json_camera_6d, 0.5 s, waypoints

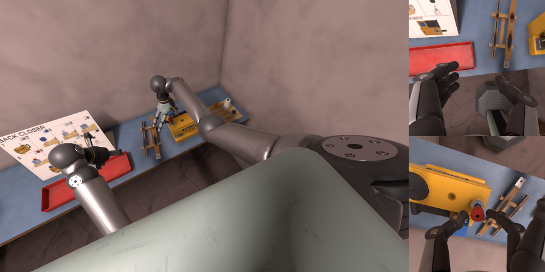R -195 -102 791, 0 52 86, -64 66 -39, 34, tips 0 -26 145, 23 103 129, 0 25 147, -23 102 129. L -434 95 632, -13 15 98, 94 -28 17, 68, tips 0 44 145, 23 -42 147, 0 -42 147, -23 -42 147. Base. Camera 842, 0 -52 -85
{"right": {"position": [-0.195, -0.102, 0.791], "rotation": [0.767, 0.548, -0.334, -0.642, 0.658, -0.393], "gripper": 0.034, "thumb": [0.000, -0.026, 0.145], "index": [0.023, 0.103, 0.129], "middle": [0.000, 0.025, 0.147], "ring": [-0.023, 0.102, 0.129]}, "left": {"position": [-0.434, 0.095, 0.632], "rotation": [-0.301, -0.948, 0.107, 0.945, -0.282, 0.167], "gripper": 0.068, "thumb": [0.000, 0.044, 0.145], "index": [0.023, -0.042, 0.147], "middle": [0.000, -0.042, 0.147], "ring": [-0.023, -0.042, 0.147]}, "base": [0.000, 0.000, 0.000]}

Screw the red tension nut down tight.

{"right": {"position": [-0.197, -0.101, 0.790], "rotation": [0.749, 0.565, -0.347, -0.663, 0.643, -0.383], "gripper": 0.023, "thumb": [0.000, -0.021, 0.145], "index": [0.023, 0.103, 0.129], "middle": [0.000, 0.020, 0.147], "ring": [-0.023, 0.102, 0.130]}, "left": {"position": [-0.434, 0.095, 0.632], "rotation": [-0.301, -0.948, 0.107, 0.945, -0.281, 0.168], "gripper": 0.069, "thumb": [0.000, 0.045, 0.145], "index": [0.023, -0.042, 0.147], "middle": [0.000, -0.042, 0.147], "ring": [-0.023, -0.042, 0.147]}, "base": [0.000, 0.000, 0.000]}
